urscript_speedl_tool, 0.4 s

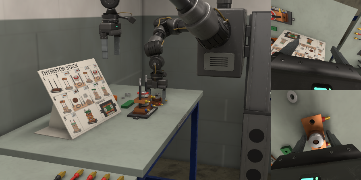R 113 471 1833, 0 100 0, 94 0 -33, 70. L -96 159 1365, 0 100 0, -32 0 -95, 110. Base. Camera 487, 0 22 98, 100 0 0

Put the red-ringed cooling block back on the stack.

speedl(in_tool([0.000, -0.001, 0.001, 0.00, -0.01, 0.00]), a=5) # right
rq_move(154) # right
speedl(in_tool([0.000, 0.000, 0.000, 0.00, 0.00, 0.00]), a=5) # left
rq_move(0) # left
set_base([0.000, 0.000, 0.000])
